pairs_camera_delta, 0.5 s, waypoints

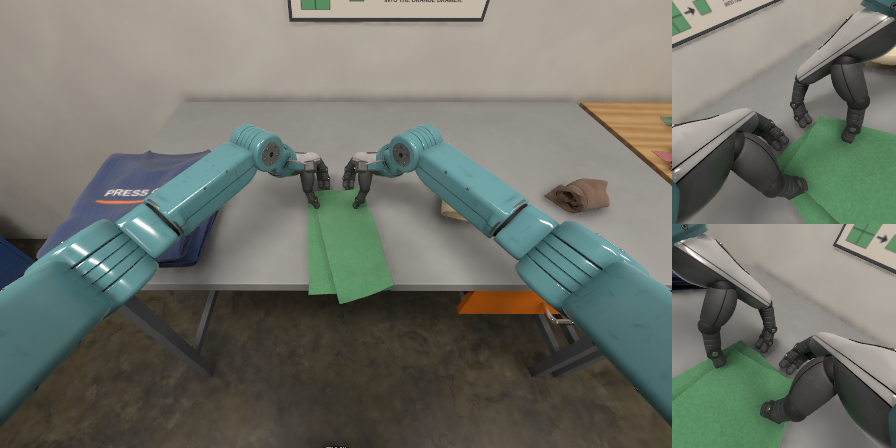R 39 -74 682, -30 68 67, -24 -73 64, 57, tips 15 11 125, 21 83 125, 4 82 125. L -37 -74 682, 30 68 66, -25 73 -64, 56, tips 15 -11 125, 21 -82 126, 4 -82 126. Base. Head 0 49. Camera 1306, 0 -66 -75

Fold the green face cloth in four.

R: position x=-1 y=-4 z=+7 rotation rx=+3.5 ry=-0.9 rz=+0.8 grip=-1 thumb thumb_x=+0 thumb_y=+1 thumb_z=+0 index index_x=+0 index_y=+0 index_z=+0 middle middle_x=+0 middle_y=+0 middle_z=+0 | L: position x=+1 y=-5 z=+7 rotation rx=+3.6 ry=+0.5 rz=-0.5 grip=-1 thumb thumb_x=+0 thumb_y=-1 thumb_z=+0 index index_x=+0 index_y=+0 index_z=+0 middle middle_x=+0 middle_y=+0 middle_z=+0 | base forward=+0 left=+0 turn_left=+0.0
